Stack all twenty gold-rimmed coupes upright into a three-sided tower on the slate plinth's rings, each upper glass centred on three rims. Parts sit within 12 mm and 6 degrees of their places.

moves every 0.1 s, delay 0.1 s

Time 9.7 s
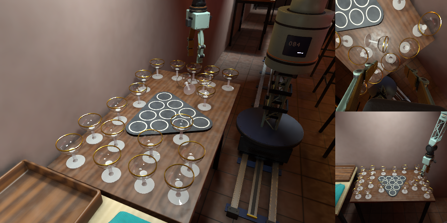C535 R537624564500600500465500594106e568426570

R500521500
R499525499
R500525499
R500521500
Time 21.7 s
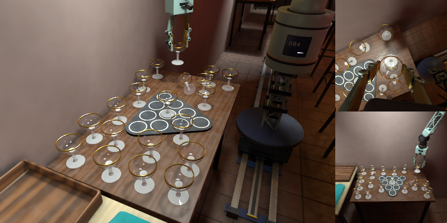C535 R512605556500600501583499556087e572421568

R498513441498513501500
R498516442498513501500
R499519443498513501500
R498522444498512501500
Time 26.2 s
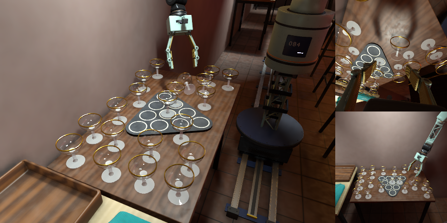C535 R519625535512585449597501524114e553443584

R507526525489499497500
R505525515493499498500
R503519507
R501512503
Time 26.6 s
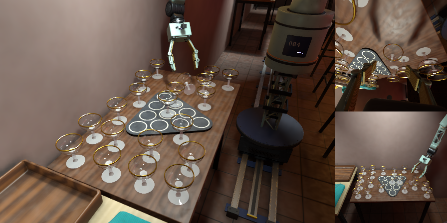C535 R522634546517575436597500526114e544459600

R500505501
hold
hold
hold
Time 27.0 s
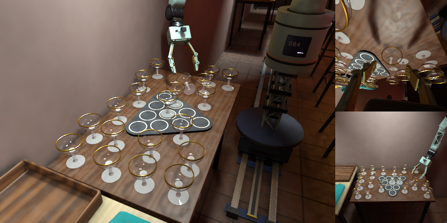C535 R522638547517574435597500526114e543462601

hold
R500507499
R500515498
R499525498
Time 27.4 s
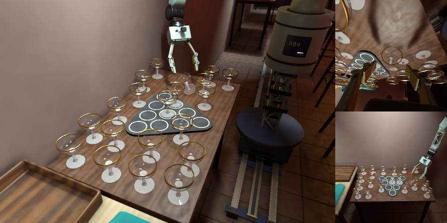C535 R522638547517575436597500526114e543463601

R499530499
R500529499
R500523499
R500514500
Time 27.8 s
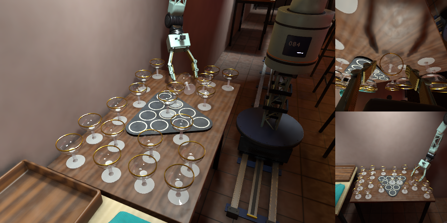C535 R522649546518574435596499526114e539473601

R500509500
R500504500
R500501500
hold
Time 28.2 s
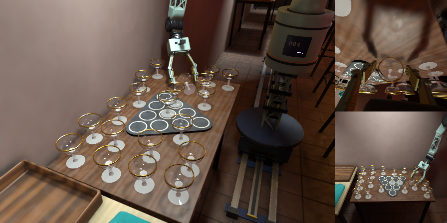C535 R522654546518574435597500526114e537477601

R500500500500500500460
R500500500500500500460
R500500500500500500460
hold
R500500500500500500460
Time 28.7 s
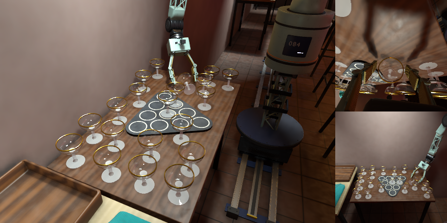C535 R522654546517574435597500526106e537477601

R500500500500500500460
R500500500500500500490
R500500500500500500490
R500500500500500500490
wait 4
R500495500
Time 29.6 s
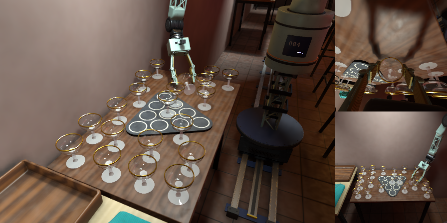C535 R522654546517574435597500526087e537477601

R500489500501500500500
R500480501505500501500
R500475501509500502500
R499473501514500503500
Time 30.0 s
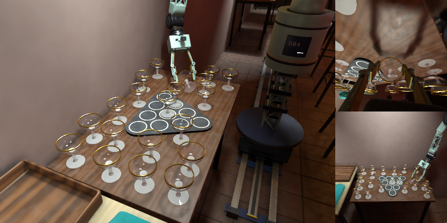C535 R522649547516577438597500525087e539472600

R500477500518499503500
R499482500521499504500
R499487500522499505500
R499490501521499505500
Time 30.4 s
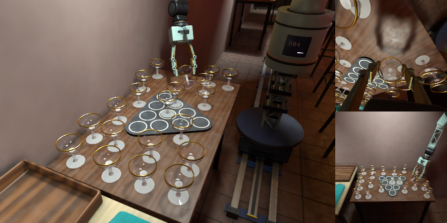C535 R522640547511590458597500525087e547453588

R499492500520499504500
R499494500518500503500
R499496500515500503500
R499498500513499503500
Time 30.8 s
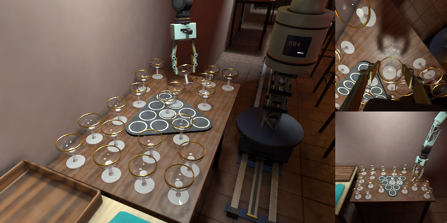C535 R521637548506597478597500525087e555443573

R499498500512499503500
R499498500512500503500
R499498500511500503500
R499498500511500503500
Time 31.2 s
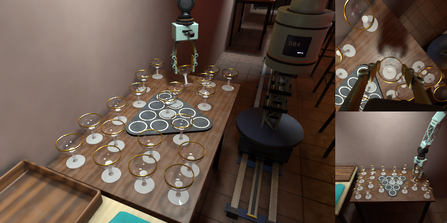C535 R521636548502600496597499526087e558441563

R499499500511500503500
R499498500511500503500
R499498500512500503500
R499498500513500503500
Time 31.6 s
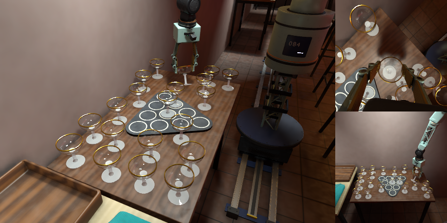C535 R521636548498600508597500526087e561441555

R498499500515500504500
R498499500518500505500
R498499500521499506500
R497499501522499507500
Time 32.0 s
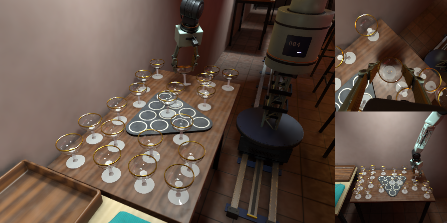C535 R521635549494595529597499525087e564443543

R497501501522499507500
R498504501522500506500
R498506499520499506500
R499509499516499505500
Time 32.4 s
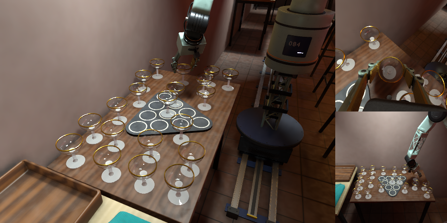C535 R520636549487583554597499525087e566453526

R500510500511499504500
R499509500
R500506500502499501500
R500503500
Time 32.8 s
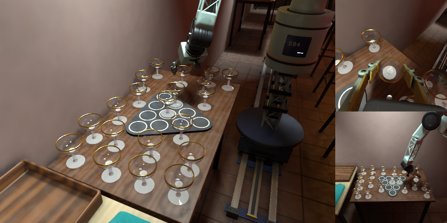C535 R520639549483574565597500525087e566465516

R500502500500500500527
hold
hold
hold
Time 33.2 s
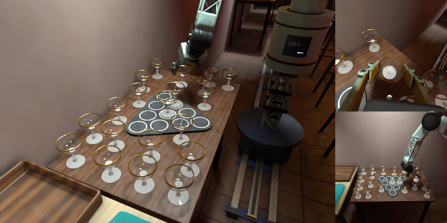C535 R520640549483574565597500526089e566465516

hold
hold
hold
hold
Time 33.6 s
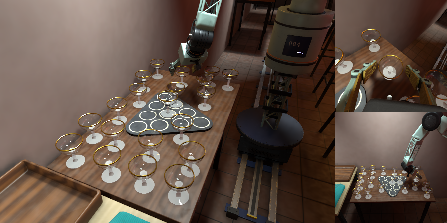C535 R520640549483574565597500526114e566466516

R500494500498499500500
R500488500495498499500
R501484500490496497500
R500484500485494495492
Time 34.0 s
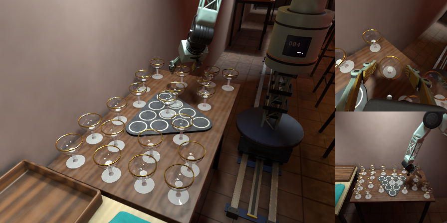C535 R520637549482577561596500528114e567462517

R500486500482493494500
R500488500481493493500
R501492499481493492500
R501493499481493492500
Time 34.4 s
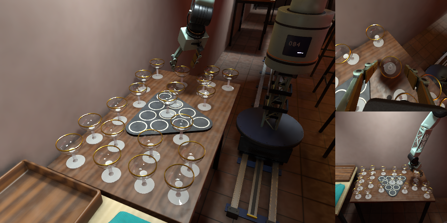C535 R520632549483590540593500538106e568446531

R500494500483494492500
R500495500486495493500
R500497500487496493500
R500498500488496494500
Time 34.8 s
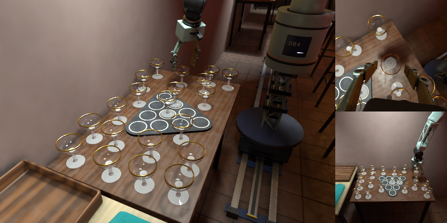C535 R520629548489597522589500545106e567437546

R499497501489496494500
R500497500490496494500
R500498499491497495500
R500499500492497496500
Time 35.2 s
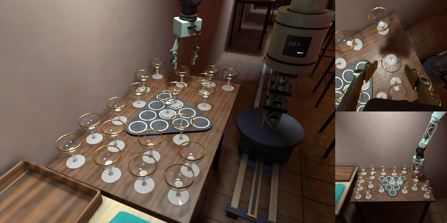C535 R520628548496600507586500551106e565434555

R500499499494498497500
R500499500496499498500
hold
hold
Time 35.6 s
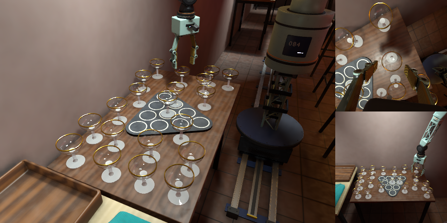C535 R520628548500600500585500553106e564434561

hold
R499505502
R498509505
R497516506
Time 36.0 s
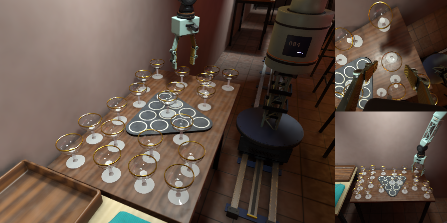C535 R520629549500600500585500553106e563434561

R497519506
R498520504
R499517503
R500511501
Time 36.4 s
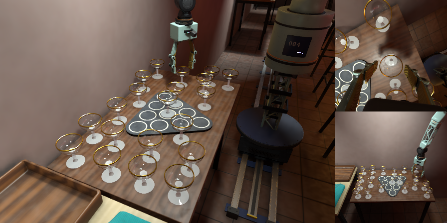C535 R519636551500600500585500553106e559441562

R500507500
R500503500
hold
hold
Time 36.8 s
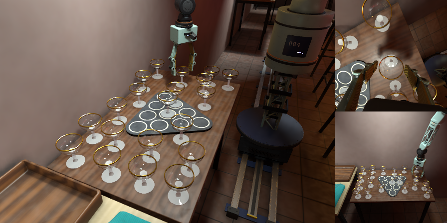C535 R519639551500600500585500553106e557443562

R500500500500500500460
R500500500500500500460
R500500500500500500460
R500500500500500500460
R500500500500500500490
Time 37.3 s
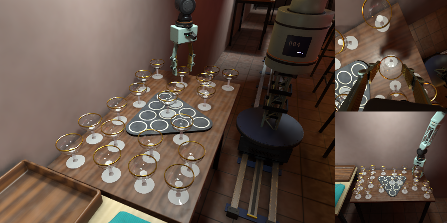C535 R519639551500600500585500553086e557443562

R500500500500500500490
R500499500500500500490
R500494500
R500487500
R500474500
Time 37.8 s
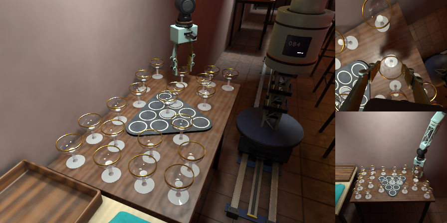C535 R519638551500600500585500553086e558443562

R499462499
R495454492500497499500
R490454483500494499500
R482462469501490499500
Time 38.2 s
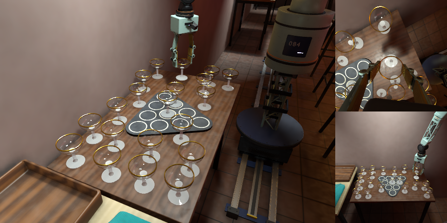C535 R518627551499600500585501553086e565432563

R476470459501487499500
R471480452500484500500
R470485450499483500500
R470487449499483501500
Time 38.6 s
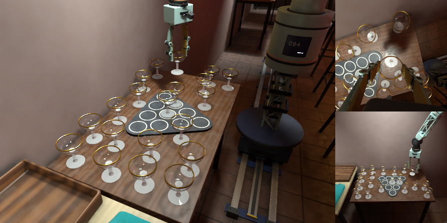C535 R509611535501600501573498568086e570428556

R470488449498483501500
R470488449498483502500
R471489450498483502500
R473490453498484502500
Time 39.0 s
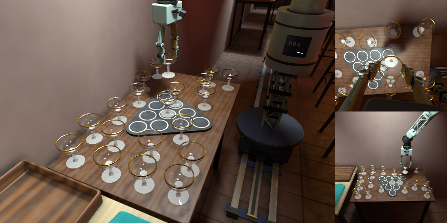C535 R497605514502600501555498584086e569434545

R475492457498486502500
R479496466498488501500
R484500473499491501500
R490505483499495502500
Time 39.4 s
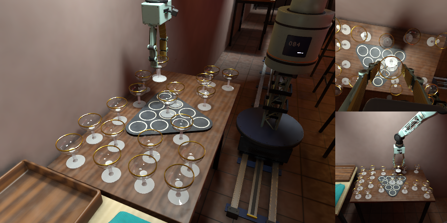C535 R487602497501600501536498593086e568442536

R495507491498497502500
R498505497
hold
hold
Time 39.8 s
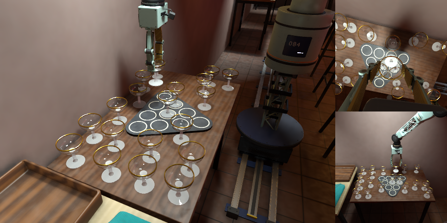C535 R484604492500600500531500595086e567446534

hold
R500506500
R500514500
R500528500
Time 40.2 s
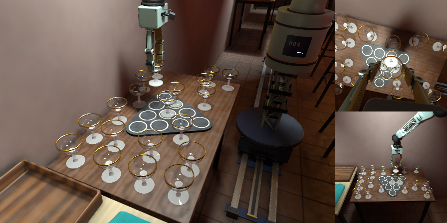C535 R485605492500600500531500595086e566446534

R501538500
R501542500
R500540501
R500534501
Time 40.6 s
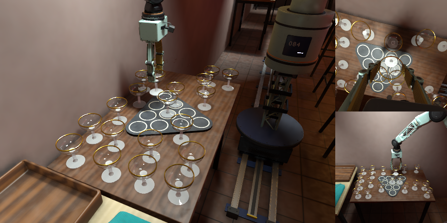C535 R485619492501600500531500595086e562455532

R500531500
R501524500
R500518500
R500511500
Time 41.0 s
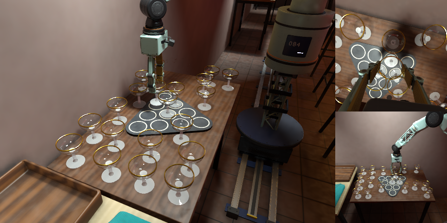C535 R485632492501600500531500595086e559464530

R500507500
R500504500
R500502500500500500520
hold
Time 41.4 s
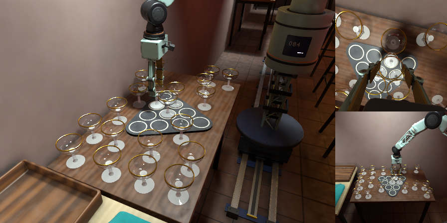C535 R485636492500600500531500595086e558466530

hold
hold
hold
hold
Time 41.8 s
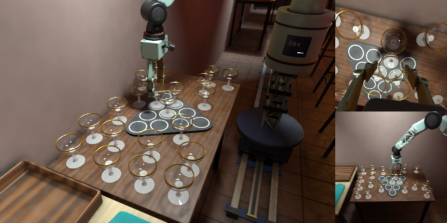C535 R485636492500600500531500595106e558467530

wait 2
R498493500
R495486501500498500500
R484479505500493500500
R473478509500488500500
R463482512500484500500
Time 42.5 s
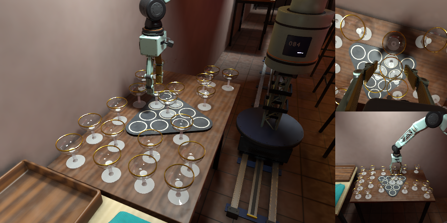C535 R482631492500600500527500596106e558464531

R461488512500483500500
R465497510500485500500
R472502508500488500500
R483506506500492501500
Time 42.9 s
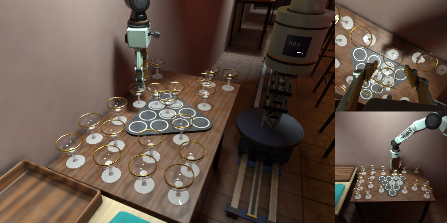C535 R467625497501600500504500600106e553470536

R490508503500496502500
R497506501
hold
hold
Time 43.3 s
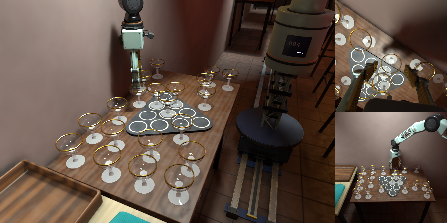C535 R462628498501600500497500600106e551476537

hold
R500509499
R500517499
R500524500
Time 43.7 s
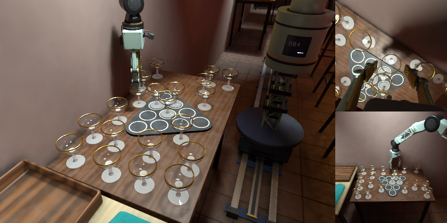C535 R462628498500600500497500600106e551476537

R500522500
R500518500
R500513500
hold
